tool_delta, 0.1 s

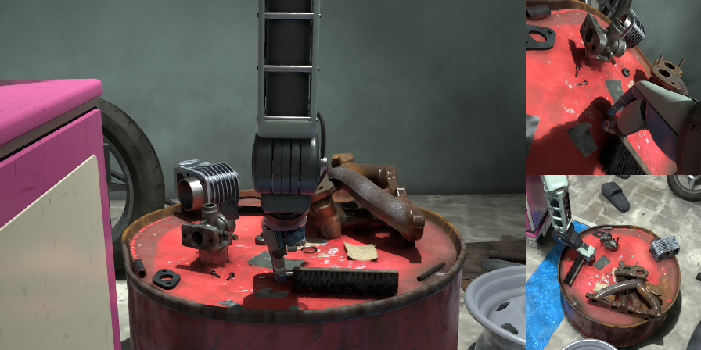R 13 384 921, 7 100 1, -11 0 99, 4, tips 12 26 105, 13 48 105, 5 37 56, -8 34 50, -18 33 45. Camera 678, -1 25 97, 100 3 0

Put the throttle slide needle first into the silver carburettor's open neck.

R510503500500500500496t501513496i502489496m500500498r500500499l500500499
